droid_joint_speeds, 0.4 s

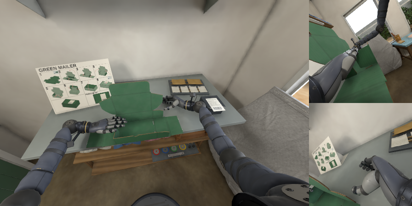R joints 28 22 -11 65 96 -53 2, 641 -163 891, -1 95 -30, 100 1 -1, 67, tips 15 5 124, 21 88 126, 4 88 125, -13 89 122, -28 91 109. L joints 25 31 -22 71 111 -83 -85, 492 157 846, -7 -61 -79, -6 79 -60, 27, tips 45 -106 74, 26 -144 97, 4 -153 102, -18 -145 98, -40 -122 86. Torso joints 712. Base. Camera 125 -15 1427, 70 -11 -70, -16 -99 0

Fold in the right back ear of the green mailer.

[-0.12, -0.02, 0.02, 0.16, 0.01, 0.05, 0.04, 0.37, 0.001, 0.014, 0.001, 0.000, -0.010, 0.000, -0.001, -0.012, 0.000, 0.000, -0.013, 0.000, 0.000, -0.015, 0.002, 0.00, 0.00, 0.00, 0.01, 0.00, 0.00, 0.00, 0.65, -0.003, 0.000, 0.000, 0.000, 0.000, 0.000, 0.000, 0.000, 0.000, 0.000, 0.000, 0.000, 0.000, 0.000, 0.000, 0.000, 0.000, 0.000, 0.000]
